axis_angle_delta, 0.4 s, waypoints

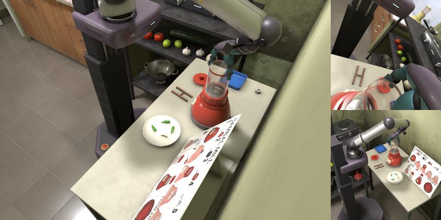R 493 64 264, -1 1 -100, -93 37 1, 79, tips 14 -2 125, 23 95 127, 6 89 126, -10 43 56, -22 42 51. Base. Camera 738 -569 803, -40 51 -77, 79 62 0

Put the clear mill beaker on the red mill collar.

position: 0.0 0.1 -1.0; rotation: -0.64 -0.37 -0.67 0.6; gripper: 6.4; thumb: 0.1 3.7 -0.1; index: -0.1 -1.0 0.1; middle: 0.0 -1.8 -0.3; ring: 0.0 -0.1 0.0; little: 0.0 0.0 0.0
base: 0.0 -0.1 0.0
